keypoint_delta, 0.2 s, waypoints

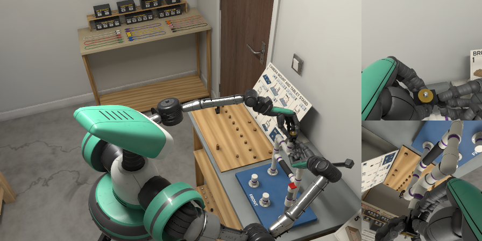R 389 956 902, -20 -13 97, -13 99 11, 0, tips 15 39 124, 23 54 125, 7 55 125, -10 41 57, -22 41 52. L 379 939 941, 31 76 -57, -93 11 -35, 15, tips 13 -31 124, 19 -60 125, 4 -62 125, -12 -56 122, -28 -57 109. Base. Camera 1298, -5 66 75, 100 7 0

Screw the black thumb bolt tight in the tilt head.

R491497500528506505502505501t501515494i498491496m499492497r499502499l500501499 L501503500514498506487501496t502465484i501522490m500513494r500499500l500499500 B500500500
